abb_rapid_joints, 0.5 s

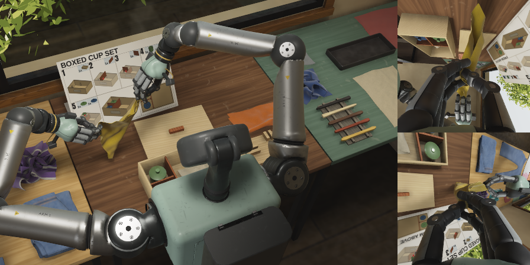R joints 136 22 -122 91 -33 55 87, 541 22 335, -9 52 -85, -13 84 53, 0, tips 0 -5 144, 23 -3 145, 0 11 150, -23 -3 145. L joints 105 66 -96 102 -55 46 -34, 528 195 244, 0 -79 -61, 100 0 0, 0, tips 0 6 145, 23 4 145, 0 -8 149, -23 0 145. Torso joints 613. Base. Camera -525 382 1554, 55 -30 -78, -42 -91 5
T_ROB_R: MoveAbsJ [136.3,22.0,-122.2,90.8,-33.3,54.6,86.6], vmax, fine, tool0;
T_ROB_R: g_MoveTo 0.0;
T_ROB_R: Set_thumb [0.0,-5.0,144.4];
T_ROB_R: Set_index [23.0,-3.1,144.8];
T_ROB_R: Set_middle [0.0,10.7,150.4];
T_ROB_R: Set_ring [-23.0,-3.3,145.0];
T_ROB_L: MoveAbsJ [105.4,66.1,-96.2,102.0,-55.0,46.3,-34.4], vmax, fine, tool0;
T_ROB_L: g_MoveTo 0.0;
T_ROB_L: Set_thumb [0.0,5.6,145.0];
T_ROB_L: Set_index [23.0,3.6,144.7];
T_ROB_L: Set_middle [0.0,-8.3,148.8];
T_ROB_L: Set_ring [-23.0,-0.1,145.2];
Set_torso [612.9];
Set_base [0.0,0.0,0.0];

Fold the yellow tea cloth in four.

T_ROB_R: MoveAbsJ [136.0,22.7,-122.4,92.0,-33.2,53.2,86.1], vmax, fine, tool0;
T_ROB_R: Set_thumb [0.0,2.3,141.7];
T_ROB_R: Set_index [23.0,-3.2,144.8];
T_ROB_R: Set_middle [0.0,-2.7,145.0];
T_ROB_R: Set_ring [-23.0,-3.2,145.0];
T_ROB_L: MoveAbsJ [112.2,62.8,-97.6,98.7,-65.3,46.1,-37.4], vmax, fine, tool0;
T_ROB_L: Set_thumb [0.0,-3.0,140.9];
T_ROB_L: Set_index [23.0,3.9,144.6];
T_ROB_L: Set_middle [0.0,2.4,144.5];
T_ROB_L: Set_ring [-23.0,0.1,144.5];
